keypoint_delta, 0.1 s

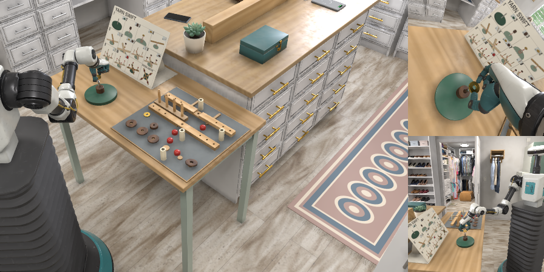R -483 1181 1651, 0 100 0, 19 0 98, 15, tips 17 25 107, 18 67 108, 6 45 64, -10 42 57, -22 41 52. Base. Camera 2088, 1 69 73, 100 -2 0

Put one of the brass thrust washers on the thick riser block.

R500506499502500515497500486t500502498i500497499m500500500r500500500l501500500 B500500500
